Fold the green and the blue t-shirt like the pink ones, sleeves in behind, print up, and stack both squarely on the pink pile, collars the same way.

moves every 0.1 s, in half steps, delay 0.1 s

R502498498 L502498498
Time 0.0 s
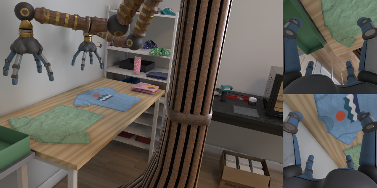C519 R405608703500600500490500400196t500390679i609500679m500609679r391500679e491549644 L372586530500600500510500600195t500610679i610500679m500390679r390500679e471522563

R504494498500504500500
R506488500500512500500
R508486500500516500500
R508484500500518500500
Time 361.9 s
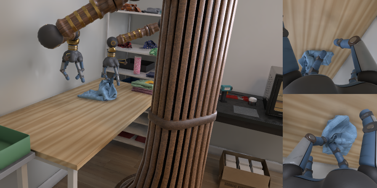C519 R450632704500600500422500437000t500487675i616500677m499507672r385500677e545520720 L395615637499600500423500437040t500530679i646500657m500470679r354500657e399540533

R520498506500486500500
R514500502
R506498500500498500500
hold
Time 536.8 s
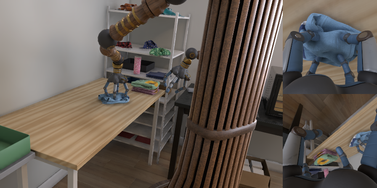C519 R563628673465593513413463533071t500455679i646500658m500545679r354500658e691564654 L463657684500600499497499400087t500554679i554500678m500447679r447500678e455543589

L502504498502498500500i500499501
L502502498502494500500
L502500498500490500500
L502500498500486500500
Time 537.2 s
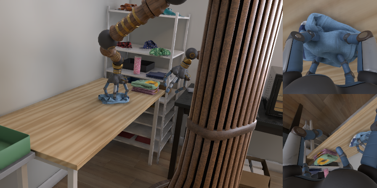C519 R563628673465593513413463533071t500455679i646500658m500545679r354500658e691563654 L463658684500600500498500400087t500554678i554500679m500447679r447500678e456544589

L502500498500484502500e504500506
L502498498500482502500
L502498500500482500500
L504500498500482500500i501499500
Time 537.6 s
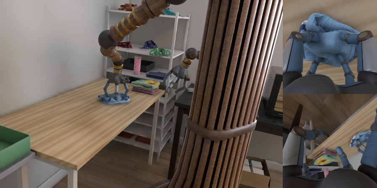C519 R563628673465593513413463533071t500455679i646500658m500545679r354500658e691564654 L464657684500600500511500401087t500554678i553500679m500447679r447500678e456544589

L504500498500480500500
L502500498500480500500
L502498498500482500500
L502498500500484500500
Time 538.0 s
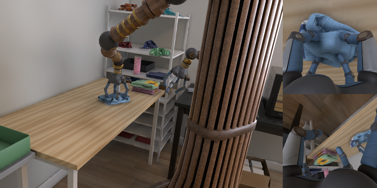C519 R563628673465593513413463533071t500455679i646500658m500545679r354500658e691564654 L464658684500600500525500403087t500554678i553500679m500447679r447500678e457546588

L502500500500484500500i501499500
L502500498500486502500
L502500498502488502500i502499500e502498504
L502498498502492500500
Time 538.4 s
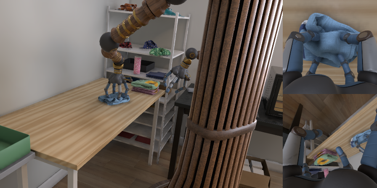C519 R563628673465593513413463533071t500455679i646500658m500545679r354500658e691564654 L465658684500600499537500407087t500554678i553500679m500447679r447500678e458547588

hold
hold
hold
hold
L504500500500494500500
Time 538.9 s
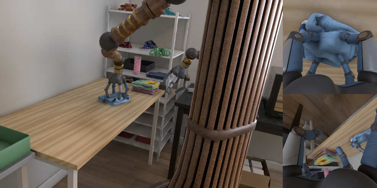C519 R563628673465593513413463533071t500455679i646500658m500545679r354500658e691563654 L465657684500600500540500408087t500554678i554500679m500447679r447500678e458547588

L506500500500488500500i500499500
L508500502500486500500
L508498504500484500500i500499501
L508498504500484500500
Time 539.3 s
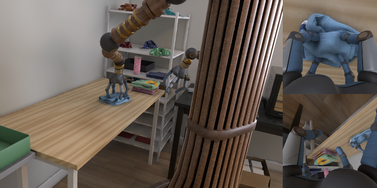C519 R563628673465593513413463533071t500455679i646500658m500545679r354500658e691563654 L466658685500600500548500412087t500554678i554500679m500447679r447500678e459547588

L508500502500484502500
L510500502500482502500
L510498504500480500500i501500500
L510498504500480500500
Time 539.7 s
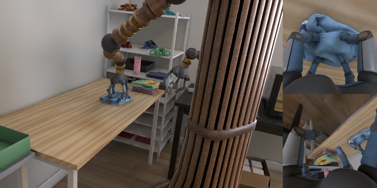C519 R563628673465593513413463533071t500455679i646500658m500545679r354500658e691563654 L468657686500600500559500419087t500554678i553500679m500447679r447500678e460549589

L510500504500480500500
L510500504500480500500
L510500504500480500500i502500500e508500512
L512498504500478500500
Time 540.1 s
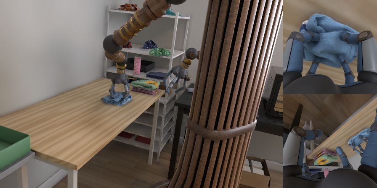C519 R563628673465593513413463533071t500455679i646500658m500545679r354500658e691563654 L470658688500600500571500430087t500554678i553500679m500447679r447500678e462550590

L510498504500478500500
L510500504500478500500
L512500504500476500500
L514500504500476500500
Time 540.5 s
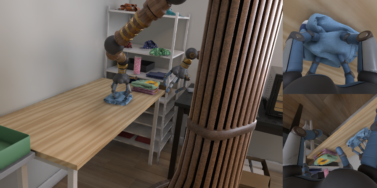C519 R563628673465593513413463533071t500455679i646500658m500545679r354500658e691563654 L472657689500600500581499441087t500554678i554500679m500447679r447500678e464551591

L512500506502476502500
L512498506502476502500
L512498504500476500500e508500512
L512500504500476500500
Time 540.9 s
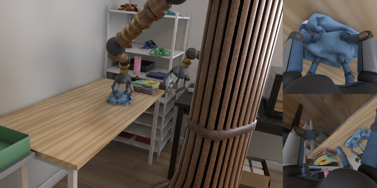C519 R563628673465593513413463533071t500455679i646500658m500545679r354500658e691563654 L475657691500600500591500460087t500554678i554500679m500446679r447500678e466553592

L512500504500476500500
L512498504500476500500
L514500504500474500500
L514500504500474500500
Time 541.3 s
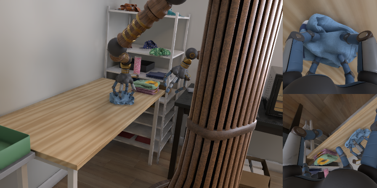C519 R563628673465593513413463533071t500455679i646500658m500545679r354500658e691563654 L477657692500600500597500478087t500554678i554500679m500446679r447500678e468554593

L512498504500476500500
L512498504500476500500
L514500504500476500500
L514500504502476500500e510500510
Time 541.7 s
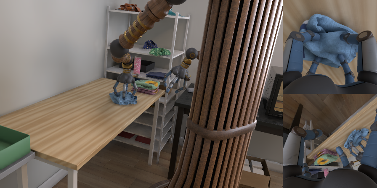C519 R563628673465593513413463533071t500455679i646500658m500545679r354500658e691563654 L480658694500600499600500497087t500554678i554500679m500446679r447500678e471555594

L512498504502474500500e508500510
L510498502500476500500
L512500502500476500500
L512500504500476500500
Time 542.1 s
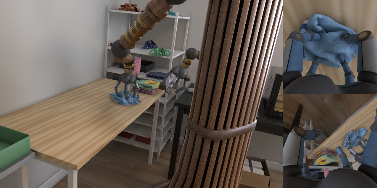C519 R563629673465593513413463533071t500455679i646500658m500545679r354500658e691563654 L483657695500600500599500516087t500554678i554500679m500446679r447500678e473556595

L512500504500478500500
L512498502500478500500
L512498502500478500500
L512500502500478500500
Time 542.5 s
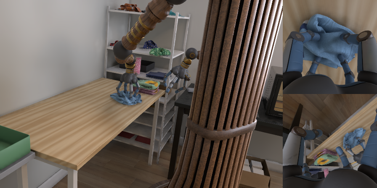C519 R563628673465593513413463533071t500455679i646500658m500545679r354500658e691563654 L486657696500600500594500534087t500554678i554500679m500446679r447500678e476557596

L512500502500478500500
L510498502500480500500e506498508
L510498502502480500500i500500501e506500508
L510498502502480500500e508500508
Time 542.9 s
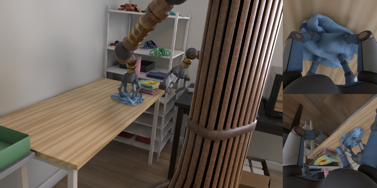C519 R563629673465593513413463533071t500455679i646500658m500545679r354500658e691563654 L488657697500600500587500549087t500554678i554500679m500446679r447500678e478558597

L510500500500482500500e510500510
L510500500500482500500
L510500500500482500500
L510498502500484500500i499500499
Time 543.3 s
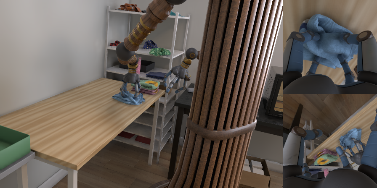C519 R563629673465593513413463533071t500455679i646500658m500545679r354500658e691563654 L490658698500600500579500561087t500554678i554500680m500446679r447500678e479559598

L508500502500486500500
L508500500500486500500
L508498500500486500500
hold
